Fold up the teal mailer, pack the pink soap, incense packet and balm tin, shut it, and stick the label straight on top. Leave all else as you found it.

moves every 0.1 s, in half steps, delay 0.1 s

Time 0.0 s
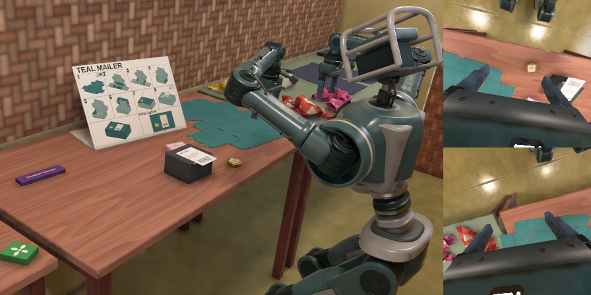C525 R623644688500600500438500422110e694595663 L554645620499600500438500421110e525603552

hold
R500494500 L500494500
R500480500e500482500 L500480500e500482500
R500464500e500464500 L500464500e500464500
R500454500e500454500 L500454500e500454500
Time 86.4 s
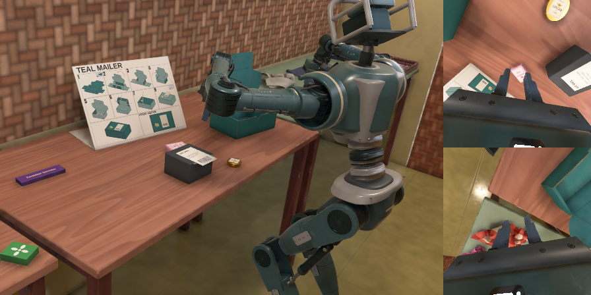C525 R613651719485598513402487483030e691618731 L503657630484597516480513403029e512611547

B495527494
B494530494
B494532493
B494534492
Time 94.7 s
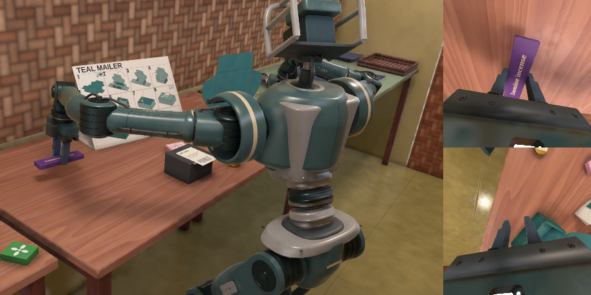C525 R567651644488598515401488499030e645618643 L398677567491599495570502429038e438616504

L617448517498512500500
L617446517498510498500
L613444517500510496500
L607446517498512494500
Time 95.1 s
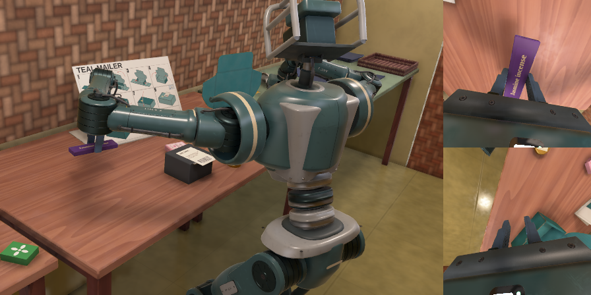C525 R567651644488598515401488499030e645618643 L423666571489599495564503423038e438611499

L591454518498510494500
L567468515498506496500
L536482508
L512494503500502498500
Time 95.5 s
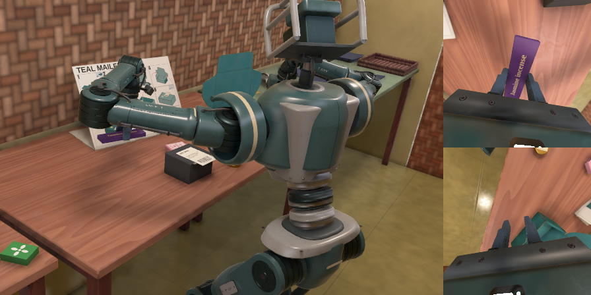C525 R567651644487598515401488499030e645618643 L442656574491600495558501419038e438608502

hold
hold
B500499500
B501497501
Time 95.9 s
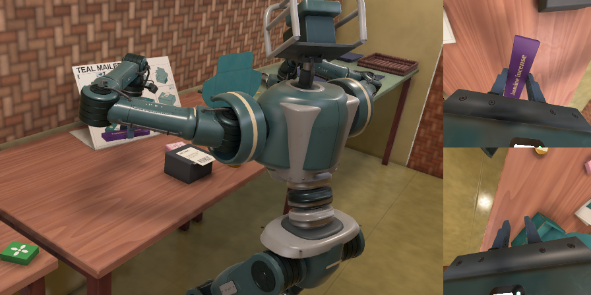C525 R567651644487598515401488499030e645618643 L444655574492600495558501418038e438608503

B502493501
B503490502
B503486503
B504483504
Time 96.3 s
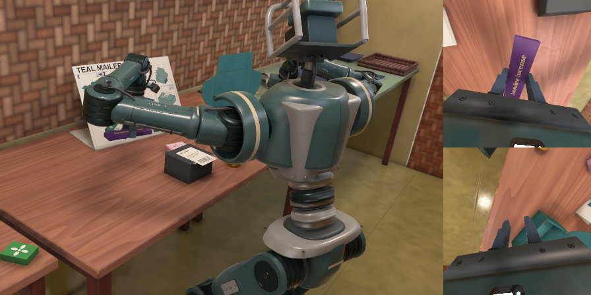C525 R569651646487598515401488498030e646618645 L446655576492600495558501419038e440608504

B505480504
B506477504
B507474505
B508472506
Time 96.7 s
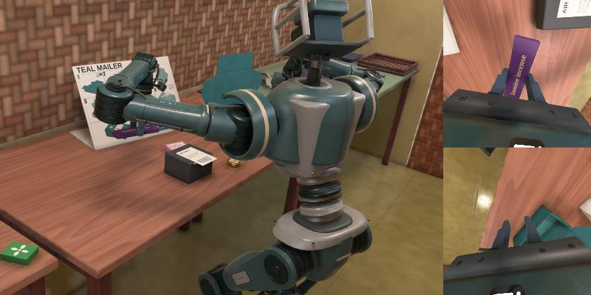C525 R573651653487598515401488497030e651618653 L451655582492600495559501419038e446608509

L500500500 B508470506
B509467507
B509465507
B510464508
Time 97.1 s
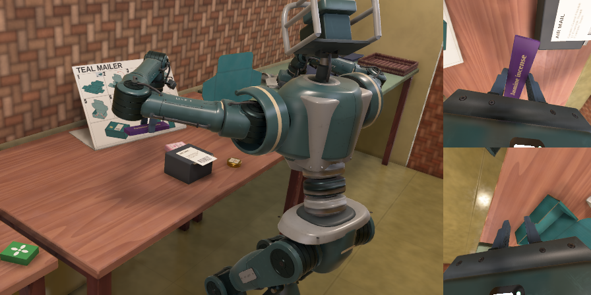C525 R580651664487598515401488495030e657618665 L459655590492600495561501420038e455608517

B510463508
B510462508
B510461508
B510461508
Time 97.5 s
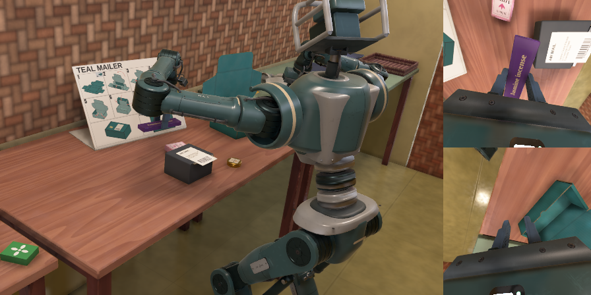C525 R587651677487598515401488493030e664618680 L468655601493600495562501422038e466608528

B510460508
B510460508
B511461508
B511462508
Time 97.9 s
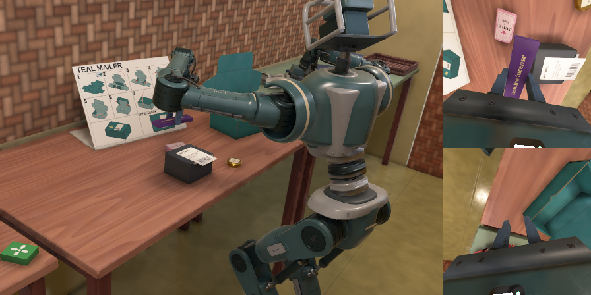C525 R595651691486598514401488490030e672618695 L478655612493600495564501423038e477608538

B510464507
B509465507
B508467507
B508469507
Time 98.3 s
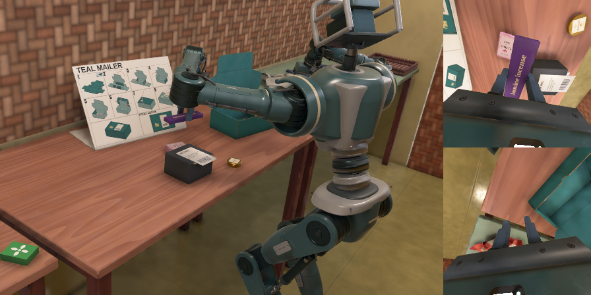C525 R602651704486598514402488488030e679618710 L486655622493600494566501425038e487608549

B508472506
B507474505
B506477504
B505480504
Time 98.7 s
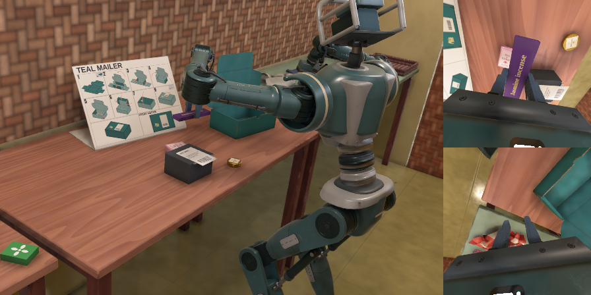C525 R607651714486598514402488486030e684618722 L493655630493600494567500426038e495608558

B504482504
B504485503
B503489502
B502493502
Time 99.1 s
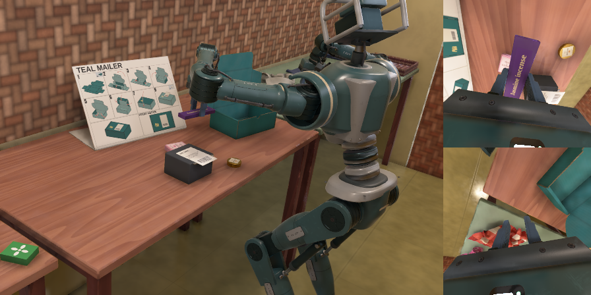C525 R610651720485598514402487485030e687618730 L497655635493600494568501427038e501608563

hold
hold
hold
L519504523
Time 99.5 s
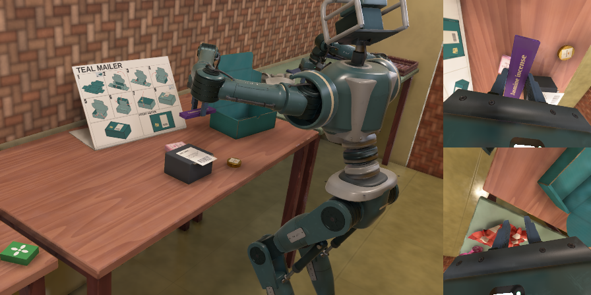C525 R610651721485598514402488485030e687618732 L497655636493600494568501427038e502608564

L542506550
L563508575
L576510587
L582512594e503488608
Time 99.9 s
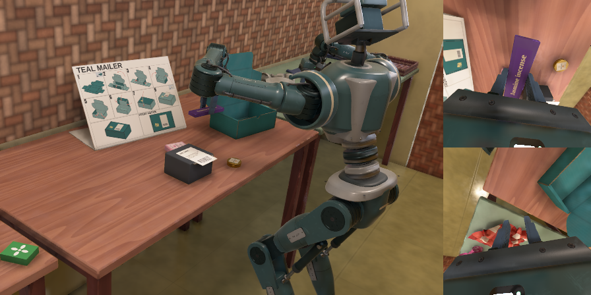C525 R610651721486598514402488485030e687618732 L507657648493600494568500427038e500607574

L584514598e511490614
L582512596e521492615
L584512596
L582512596
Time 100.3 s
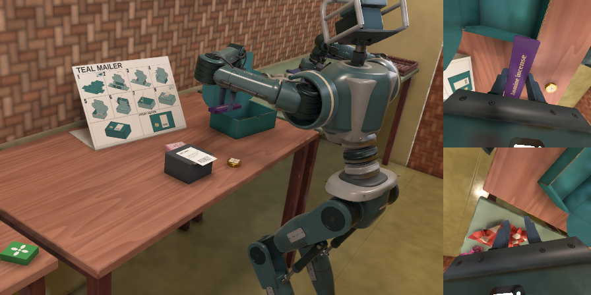C525 R610651721486598514402488485030e687618732 L525660668493600493568500427038e502605598

L582512596
L582514594
L578512591
L563510573
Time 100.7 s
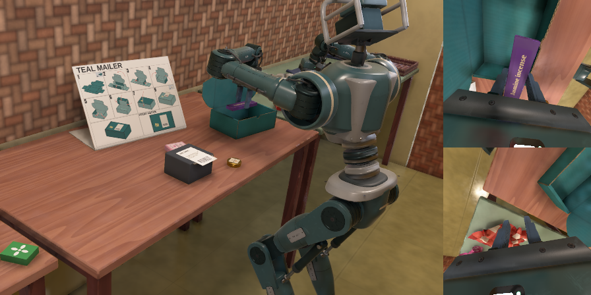C525 R610651721486598514402488485030e687619732 L543662689493600493568500427038e512606622

L546506554
L523502531
L509500514
hold
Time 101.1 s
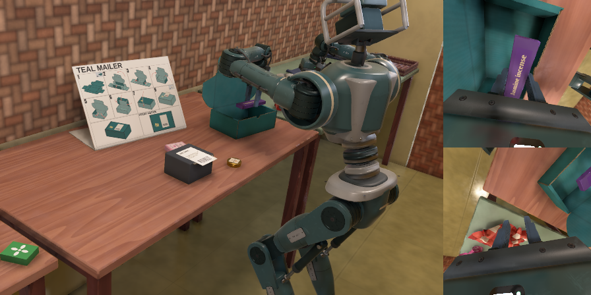C525 R610651721485598514402488485030e687619732 L551663699493600494568500427038e522607635

hold
hold
hold
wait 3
L496528500
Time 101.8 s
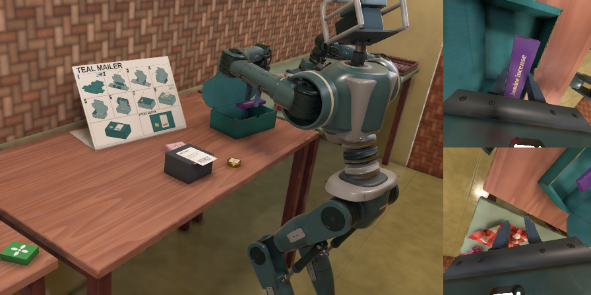C525 R610651721485598514402488485030e687619732 L551663699493600494568500427038e522607635

L494558500
L496580500
L498582500
L500572500
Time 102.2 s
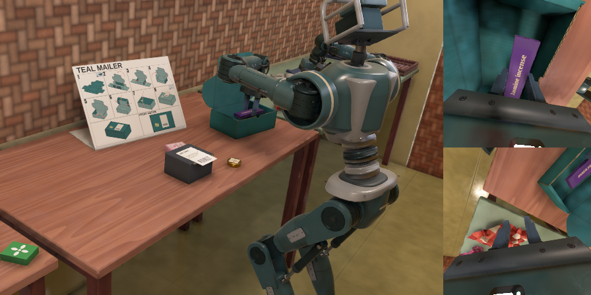C525 R610651721485598514402488485030e687619732 L550676699493600494568500427038e522613635

L500560500
L500546500
L500534498500500498510
L500518498
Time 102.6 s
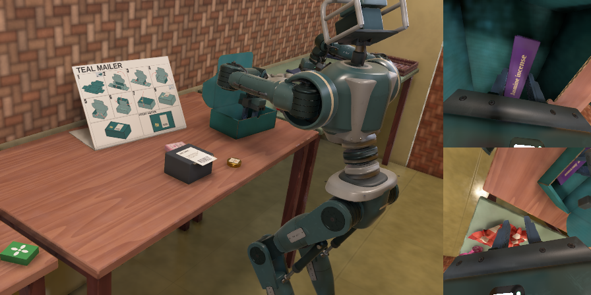C525 R610651721485598514402488485030e687619732 L550688699493600494568500427038e522620636

L500506500500500500500
hold
L500496500
L498478500
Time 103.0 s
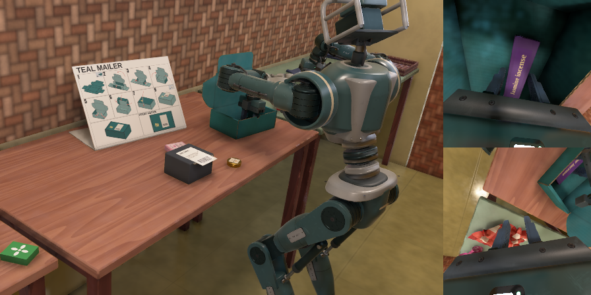C525 R610651721485598514402488485030e687619732 L550690699494600494568500427048e523621636

L498458500
L500442500
L500430500
L500418500
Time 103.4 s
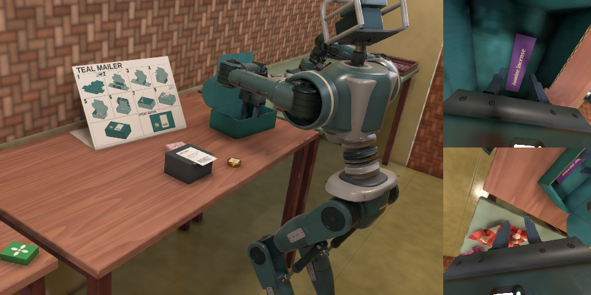C525 R610651721485598514402488485030e687619732 L550680699494600494568500427048e522617635

L494414494500504500540
L464434464500526502540e470454461
L431460431500550506540e443466425
L412478414500562506540
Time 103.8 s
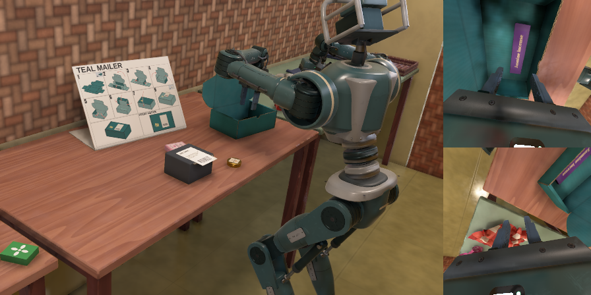C525 R610651721485598514402487485030e687618732 L545665694492600495558501419062e519608631

L412486412500564506540
L412492412500562506533
L412496412500560506500
L412502414500558506500
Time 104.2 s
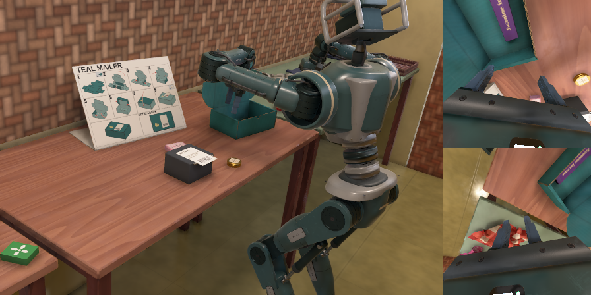C525 R610651721485598514402487485030e688618732 L526662675486599502515504401098e505606608

L410506414500560508500
L412510416500560508500
L412514416500562506500e498514376
L414518418498562506500
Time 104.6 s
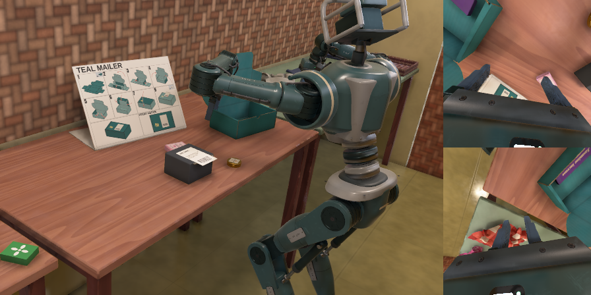C525 R610651721485598514402487485030e688618732 L507663657483598510471505404108e500609581

L412520418498562506500
L416526420500562506500
L420528423500558506500
L435524439500548506500
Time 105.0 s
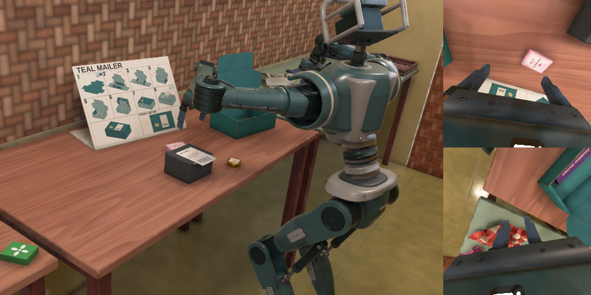C525 R610651721485598514402487485030e687619732 L489668639484597518432503427108e503613556

L454518456500536504500
L475510477500520502500
L490506490
L498502498498502502500
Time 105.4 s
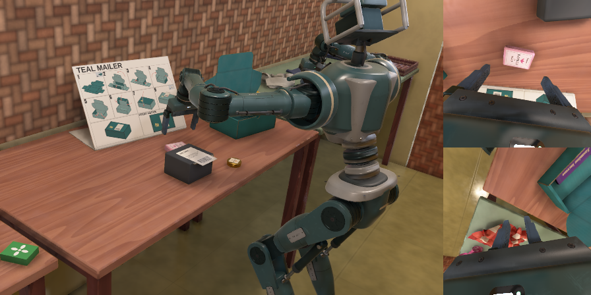C525 R610651721485598514402488485030e687619732 L480671631486597522417501444108e507616546

L500500500
L500498502500500500500
hold
L502504500500500500497
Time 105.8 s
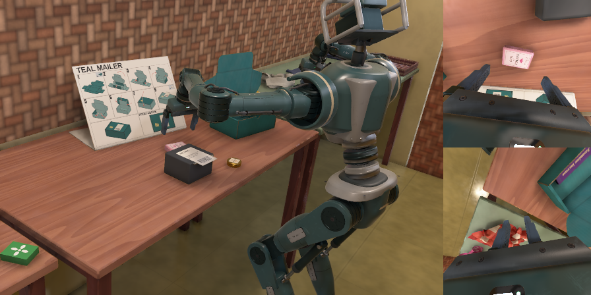C525 R610651721485598514402488485030e687619732 L480671631486597521417500444108e507616546

L506528498500498500500
L510554498500494500497
L508564498
L504558502502498500497
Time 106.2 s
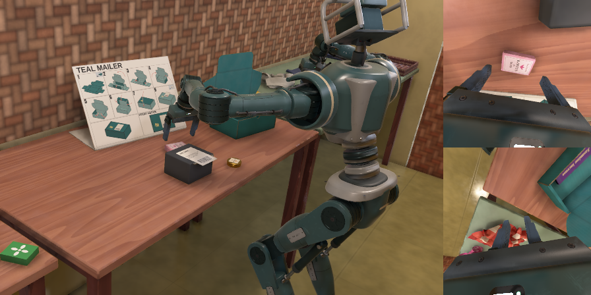C525 R610651721485598514402488485030e687619732 L481679631485597521419500442103e507617546

L496548508e493504512
L492540510e491500518
L494522508
L498510502500500500497
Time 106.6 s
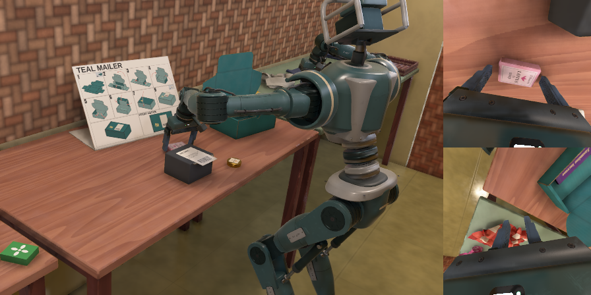C525 R610651721485598514402488485030e687618732 L481689632485597522419501442100e506619549

hold
L500500500500500500497
hold
L500500500500500500497
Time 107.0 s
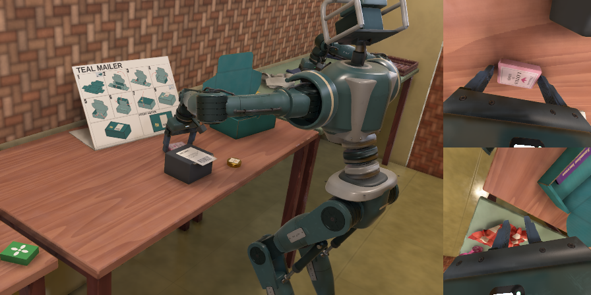C525 R610651721485598514402488485030e687618732 L480689632485597522419501442094e506619549

hold
L500500500500500500497
hold
L500500500500500500497
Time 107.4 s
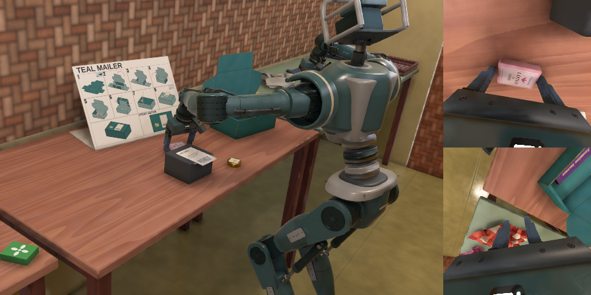C525 R610651721485598514402488485030e687618732 L480689632485597522419501442088e506619549

hold
L500500500500500500497
hold
L500500500500500500497
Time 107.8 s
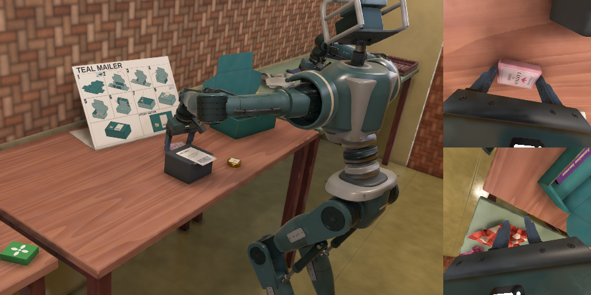C525 R610651721485598514402488485030e687618732 L480689632485596522419501442082e506619549

hold
L500500500500500500497
hold
L500496500
L500476500500500500497
L500450502
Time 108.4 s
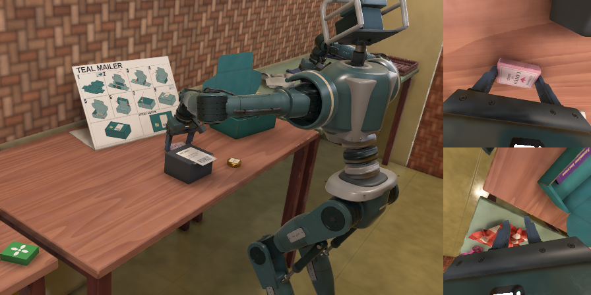C525 R610651721485598514402488485030e687618732 L480689632485597521419501442078e506619549

L506430508
L515418517
L530416537
L549422558
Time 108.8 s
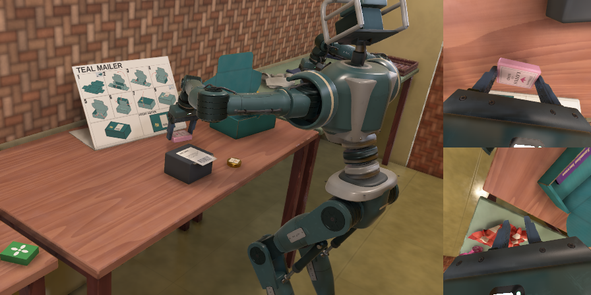C525 R610651721485598514402488485030e687618732 L482675634485596522419501442078e506616549

L568446577500498500500
L580470586500494500500e478472585
L590484592500494500500
L590488594500492502500
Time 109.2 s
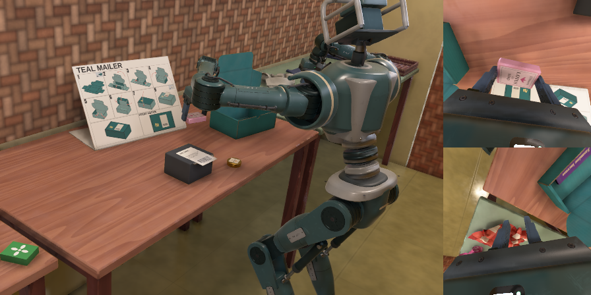C525 R610651721486598514402488485030e687619732 L496663649485597521420501440078e502611562

L588492592500492500500
L588494594500492500500
L586496596500492500500
L585498600502494500500e526486623
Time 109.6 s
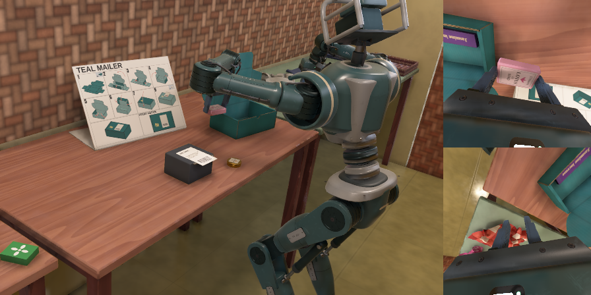C525 R610651721486598514402488485030e687619732 L515661669483597520423500436078e500607587

L575500603502494500500e535488617
L565502603e545494614
L548506586500496500500
L533504565
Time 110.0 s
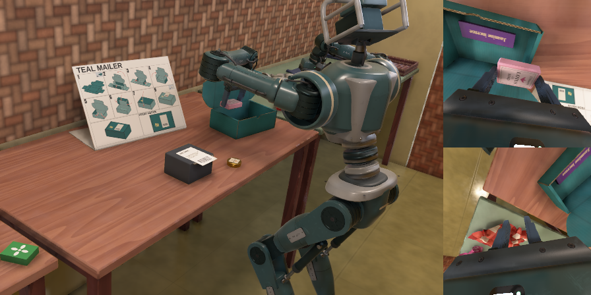C525 R610651721486598514402488485030e687619732 L531662691482597519426500432078e508605613

L516500535
L505500514
hold
hold
